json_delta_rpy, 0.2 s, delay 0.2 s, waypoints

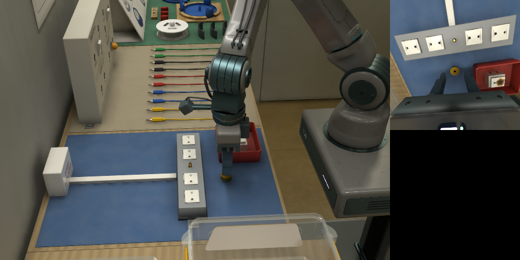R 432 179 53, 0 0 -100, -9 -100 0, 44. Base. Camera 552 948 718, -5 -80 -60, -100 7 -1

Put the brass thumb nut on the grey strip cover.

{"arm": {"position": {"x": 0.1, "y": 0.1, "z": -25.1}, "rotation": {"roll": 0.0, "pitch": 0.0, "yaw": -0.1}}, "base": {"forward": 0.2, "left": 0.0, "turn_left": 0.0}}
